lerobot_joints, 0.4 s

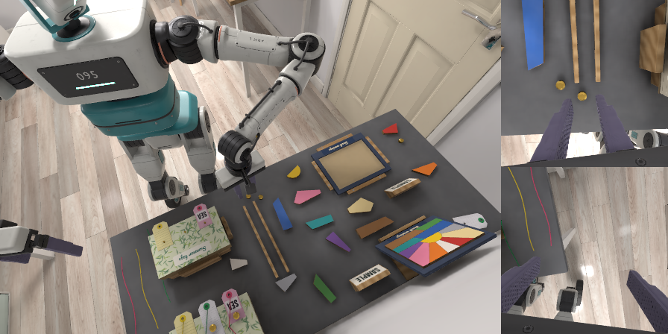R joints 90 34 -80 87 -90 100 -127, 510 -171 977, -1 0 -100, 0 -100 0, 128. L joints 72 76 -83 122 81 -83 71, 359 331 859, 0 -1 -100, 41 -91 1, 34. Torso joints 359. Base. Camera 676 377 1598, -48 -3 -88, 11 99 -9
{"right_j1.pos": 89.9, "right_j2.pos": 33.8, "right_j3.pos": -80.5, "right_j4.pos": 87.1, "right_j5.pos": -90.2, "right_j6.pos": 99.5, "right_j7.pos": -126.6, "right_grip.pos": 100, "left_j1.pos": 71.6, "left_j2.pos": 75.7, "left_j3.pos": -82.8, "left_j4.pos": 122.4, "left_j5.pos": 80.5, "left_j6.pos": -83.2, "left_j7.pos": 71.2, "left_grip.pos": 27, "t1.pos": 359.4, "forward.pos": 0.0, "left.pos": 0.0, "turn_left.pos": 0.0}

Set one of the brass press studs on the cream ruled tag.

{"right_j1.pos": 89.9, "right_j2.pos": 33.7, "right_j3.pos": -80.5, "right_j4.pos": 87.1, "right_j5.pos": -90.2, "right_j6.pos": 99.5, "right_j7.pos": -126.6, "right_grip.pos": 100, "left_j1.pos": 70.9, "left_j2.pos": 76.5, "left_j3.pos": -83.1, "left_j4.pos": 122.5, "left_j5.pos": 80.0, "left_j6.pos": -82.3, "left_j7.pos": 71.3, "left_grip.pos": 27, "t1.pos": 359.4, "forward.pos": 0.0, "left.pos": -0.1, "turn_left.pos": 0.0}
